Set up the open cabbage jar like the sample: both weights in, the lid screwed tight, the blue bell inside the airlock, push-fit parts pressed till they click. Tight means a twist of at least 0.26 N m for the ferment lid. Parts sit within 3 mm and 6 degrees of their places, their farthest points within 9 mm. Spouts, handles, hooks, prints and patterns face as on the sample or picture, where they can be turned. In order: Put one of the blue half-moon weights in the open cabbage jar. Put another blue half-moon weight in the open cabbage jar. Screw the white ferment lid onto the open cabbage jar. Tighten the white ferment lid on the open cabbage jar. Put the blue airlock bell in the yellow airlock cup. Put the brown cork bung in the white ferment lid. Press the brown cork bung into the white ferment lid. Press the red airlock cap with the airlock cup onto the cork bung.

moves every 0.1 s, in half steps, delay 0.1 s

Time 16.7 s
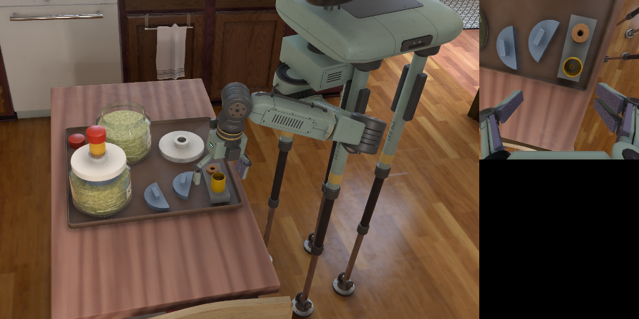C539 R506739519489599502591509541112e598705533

R481498514484582499460e479516485
R480498516480590498460e480506490
R478498516477594495460e486484499
R478496516473594492460e484480501
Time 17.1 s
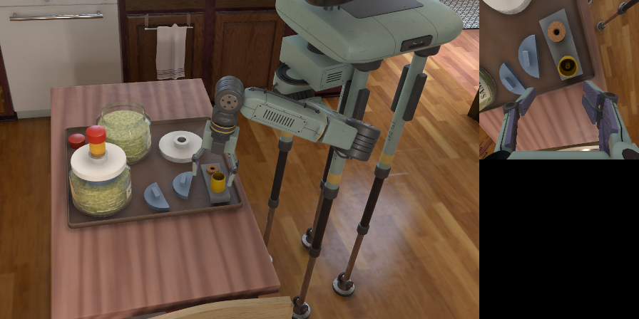C539 R502739523490599493595507470073e593707530

R478498516472592488460e477494493
R480498516470592486500e473502490
R480498516469590481500e473498492
R478498516468590477500e471492494
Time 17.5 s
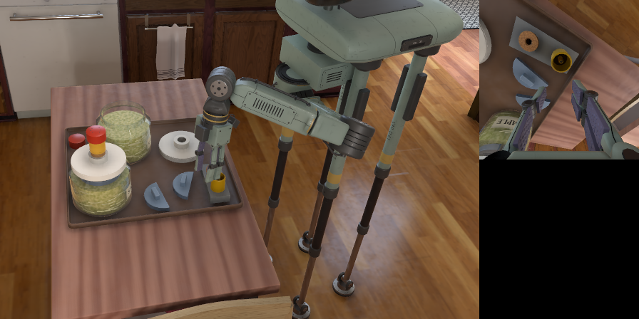C539 R497738526491597478554486417036e588706528

R478500516469588473500e468488495
R478500516468588469500e468486495
R478502516469588465500e466484497
R479504514469586461500e465484499
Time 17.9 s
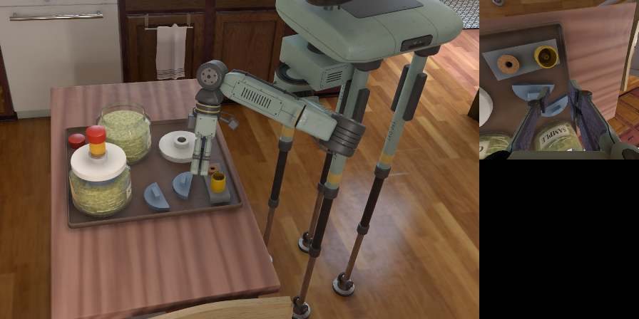C539 R492738530492592461488460409033e581703528

R478508516471586455500e463482500
R478512516473584453500e463480502
R480514516475580452500e465482503
R480518516478580448500e463484502
